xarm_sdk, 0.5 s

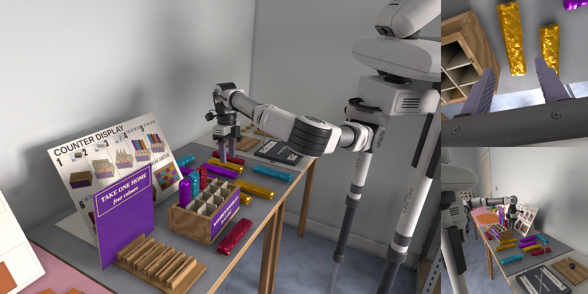R 675 -82 153, -6 10 -99, -60 -80 -4, 51. Base. Camera 819 915 633, -11 -91 -40, -99 10 3
arm.set_servo_cartesian([674.6, -82.0, 152.7, -177.5, 6.0, -36.9])
arm.set_gripper_position(391)
base.move(0.0, 0.0, 0.0)

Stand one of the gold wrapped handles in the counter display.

arm.set_servo_cartesian([647.6, -132.8, 101.9, -179.7, 28.8, -39.2])
base.move(0.1, -0.1, 0.0)
